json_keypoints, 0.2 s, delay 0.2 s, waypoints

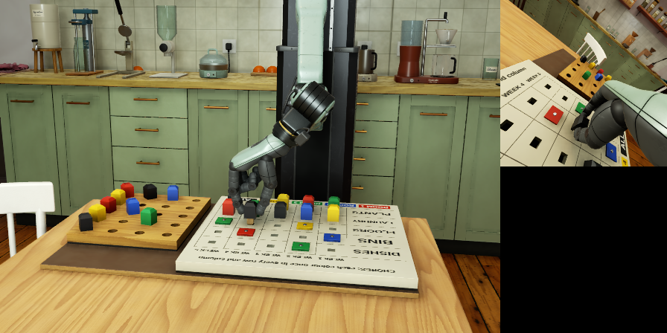R 628 -38 73, 1 -2 -100, 7 -100 2, 10, tips 19 36 149, 21 74 150, 8 54 76, -13 51 68. Camera 1775 248 463, -94 -23 -25, -24 97 1
{"arm": {"points": [627.2, -35.5, 193.3, 626.8, -22.8, 73.0, 628.8, -52.3, 73.5], "thumb": [19.1, 35.6, 148.5], "index": [20.8, 74.3, 150.4], "middle": [8.2, 54.1, 76.1], "ring": [-13.4, 51.4, 67.5]}}

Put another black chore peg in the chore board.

{"arm": {"points": [627.8, -36.6, 183.0, 627.6, -27.6, 62.9, 629.1, -47.5, 63.1], "thumb": [21.2, 51.1, 144.4], "index": [22.9, 60.2, 145.2], "middle": [8.2, 53.3, 76.6], "ring": [-13.3, 50.6, 68.1]}}
